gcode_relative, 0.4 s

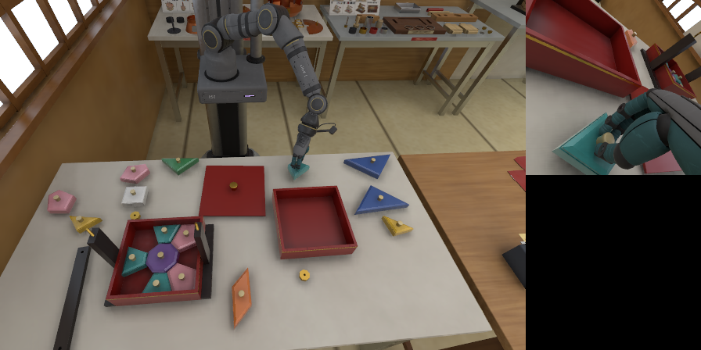R 526 266 58, 0 0 -100, 78 -62 0, 9, tips 13 27 104, 20 48 105, 6 49 105. Base. Camera 1139 51 754, -63 9 -77, 10 99 4

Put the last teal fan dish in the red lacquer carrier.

G91 G1 X16.7 Y-62.0 Z58.8 A-0.1 B-0.1 C8.2 S0.0
M100 (thumb) 0.8 2.8 -1.7
M100 (middle) -0.8 -1.0 0.3
